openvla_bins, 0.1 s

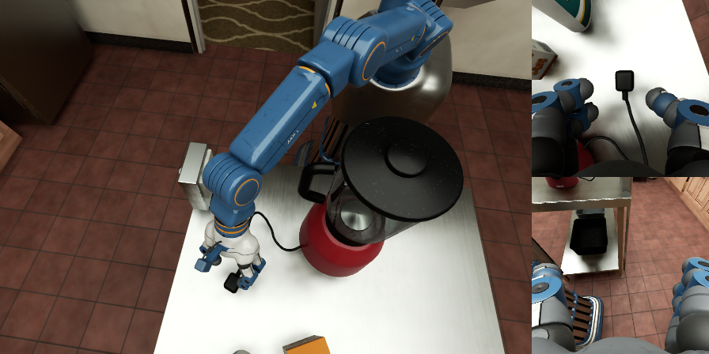R 37 -635 928, -24 97 0, -96 -24 15, 115, tips 0 -72 116, 15 70 117, -15 70 117. L -70 178 576, -8 79 61, -88 -34 33, 50, tips 0 37 116, 15 -35 118, -15 -35 118. Camera 725, 2 -46 -89

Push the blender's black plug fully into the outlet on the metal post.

128 128 128 128 128 128 255 128 128 128 128 128 128 128 128 128 128 131 132 127 127 130 111 128 128 128 128 128 128 128 128 128
